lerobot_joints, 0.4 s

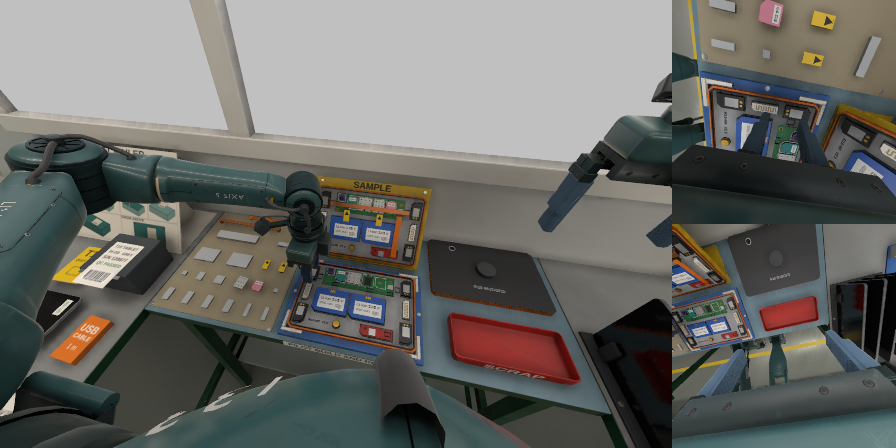R joints 119 59 -94 112 -68 103 -125, 386 -255 1058, 0 0 -100, 0 -100 0, 110. L joints 87 38 -103 107 -97 76 -22, 426 141 810, 1 0 -100, 100 -4 1, 38. Torso joints 333. Base. Head 12 43. Camera 110 17 1266, 71 15 -69, 21 -98 0
{"right_j1.pos": 118.7, "right_j2.pos": 59.0, "right_j3.pos": -94.3, "right_j4.pos": 112.4, "right_j5.pos": -68.3, "right_j6.pos": 102.9, "right_j7.pos": -124.6, "right_grip.pos": 100, "left_j1.pos": 87.3, "left_j2.pos": 38.3, "left_j3.pos": -103.4, "left_j4.pos": 106.9, "left_j5.pos": -97.0, "left_j6.pos": 76.3, "left_j7.pos": -22.3, "left_grip.pos": 35, "t1.pos": 333.3, "forward.pos": 0.0, "left.pos": 0.0, "turn_left.pos": 0.0, "pan.pos": 12.0, "tilt.pos": 43.4}

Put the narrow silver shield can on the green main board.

{"right_j1.pos": 118.8, "right_j2.pos": 58.9, "right_j3.pos": -94.2, "right_j4.pos": 112.3, "right_j5.pos": -68.2, "right_j6.pos": 103.1, "right_j7.pos": -124.6, "right_grip.pos": 100, "left_j1.pos": 90.0, "left_j2.pos": 55.9, "left_j3.pos": -107.2, "left_j4.pos": 114.5, "left_j5.pos": -97.5, "left_j6.pos": 74.7, "left_j7.pos": -34.5, "left_grip.pos": 35, "t1.pos": 331.7, "forward.pos": 0.0, "left.pos": 0.0, "turn_left.pos": 0.0, "pan.pos": 12.0, "tilt.pos": 43.4}
